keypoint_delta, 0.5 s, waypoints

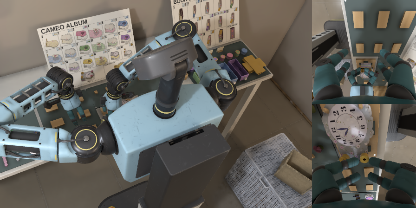R -62 1149 772, -12 99 -5, 40 0 -92, 17, tips 19 -17 109, 19 17 109, -19 15 108, -19 -15 108. L -187 1065 715, 16 98 8, -45 0 89, 70, tips 19 43 131, 19 -43 131, -19 -43 131, -19 43 131. Base. Camera 1204, 10 80 59, 99 -12 0

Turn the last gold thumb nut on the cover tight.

R503501499510500436563499519t500500500i500500500m500501501r500499500 L500500500502500496498500504t500500500i500500500m500500500r500500500
